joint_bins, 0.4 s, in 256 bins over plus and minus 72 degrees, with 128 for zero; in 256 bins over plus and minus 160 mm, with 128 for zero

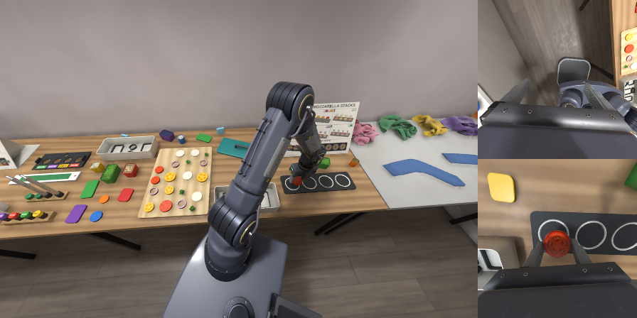R joints 114 28 -9 101 24 37 -80, -141 -562 824, 0 1 -100, -86 -52 -1, 54. L joints 68 -13 66 81 -8 103 -5, 334 270 1249, 0 0 -100, 0 -100 0, 110. Torso joints 516. Base. Head -70 52. Camera -4 -72 1522, 21 -58 -79, -94 -34 0

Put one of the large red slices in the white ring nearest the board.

128 128 128 128 128 128 128 125 128 128 128 128 128 128 128 255 128 128 128 128 128 128
